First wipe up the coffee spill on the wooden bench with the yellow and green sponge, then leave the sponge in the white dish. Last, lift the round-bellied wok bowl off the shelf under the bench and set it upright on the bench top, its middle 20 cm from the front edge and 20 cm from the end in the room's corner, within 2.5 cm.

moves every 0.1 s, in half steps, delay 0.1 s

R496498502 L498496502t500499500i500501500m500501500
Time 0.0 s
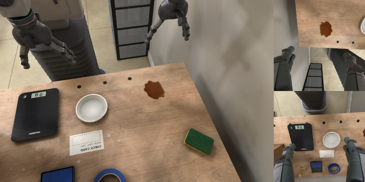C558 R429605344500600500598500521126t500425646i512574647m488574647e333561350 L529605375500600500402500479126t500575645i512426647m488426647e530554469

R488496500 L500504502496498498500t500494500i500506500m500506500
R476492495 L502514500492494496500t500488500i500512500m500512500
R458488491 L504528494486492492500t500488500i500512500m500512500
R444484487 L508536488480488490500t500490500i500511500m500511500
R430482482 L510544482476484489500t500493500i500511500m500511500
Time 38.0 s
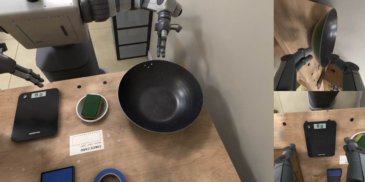C558 R395626335500600500598500520126t500425646i512574647m488574647e308610335 L530636391492546412496411454036t500527645i512474647m488474647e492650515

L501480542
L499486526
hold
hold
hold
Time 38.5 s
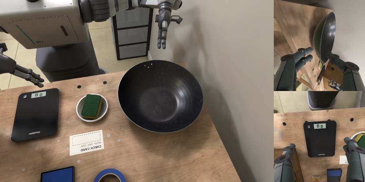C558 R395626335500600500598500520126t500425646i512574647m488574647e308610335 L530633398492546412496411454036t500527645i512474647m488474647e487651517

hold
hold
hold
L496496502
hold
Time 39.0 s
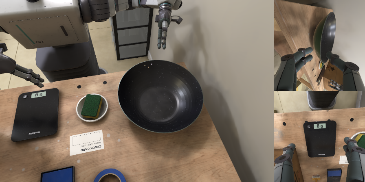C558 R395626335500600500598500520126t500425646i512574647m488574647e308610335 L530633398492546412496411454036t500527645i512474647m488474647e487651517

hold
hold
hold
hold
hold
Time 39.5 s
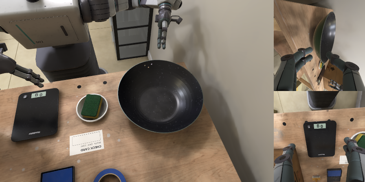C558 R395626335500600500598500520126t500425646i512574647m488574647e308610335 L530633398492546412496411454036t500527645i512474647m488474647e487651517

hold
hold
hold
hold
hold
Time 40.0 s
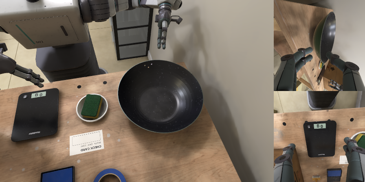C558 R395626335500600500598500520126t500425646i512574647m488574647e308610335 L530633398492546412496411454036t500527645i512474647m488474647e487651517

hold
hold
hold
hold
hold
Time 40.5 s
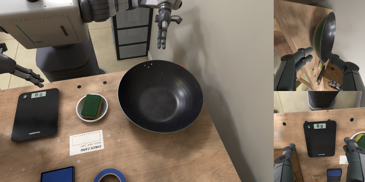C558 R395626335500600500598500520126t500425646i512574647m488574647e308610335 L530633398492546412496411454036t500527645i512474647m488474647e487651517

done
